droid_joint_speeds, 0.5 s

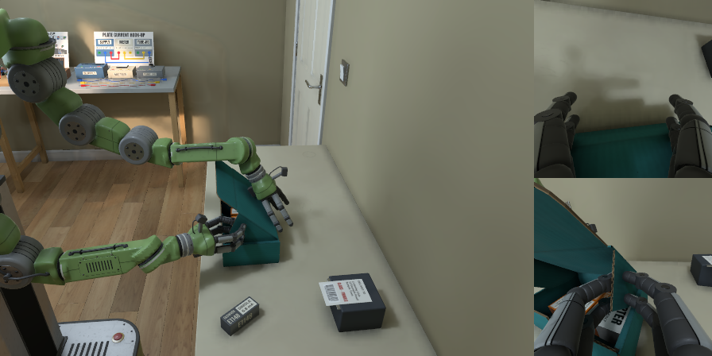R joints -1 -14 21 89 74 -31 39, 630 -82 924, 90 43 -9, 42 -90 -12, 1, tips 19 -10 147, 18 7 147, -18 8 146, -18 -9 147. L joints -10 37 21 38 26 -75 118, 774 53 875, 52 -17 -84, -8 -99 15, 126, tips 18 73 147, 18 -73 146, -18 -73 146, -18 74 147. Torso joints 693. Base. Camera 599 -956 1604, 10 86 -50, 99 -11 2

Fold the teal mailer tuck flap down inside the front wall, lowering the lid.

[0.04, -0.21, 0.04, 0.19, 0.01, -0.05, 0.02, 0.88, 0.000, -0.019, -0.001, 0.000, 0.022, 0.000, 0.000, 0.022, 0.000, 0.000, -0.020, 0.000, 0.00, 0.00, 0.00, 0.00, 0.00, 0.00, 0.00, 0.00, 0.000, 0.000, 0.000, 0.000, 0.000, 0.000, 0.000, 0.000, 0.000, 0.000, 0.000, 0.000, 0.000, 0.000, 0.000, 0.000]
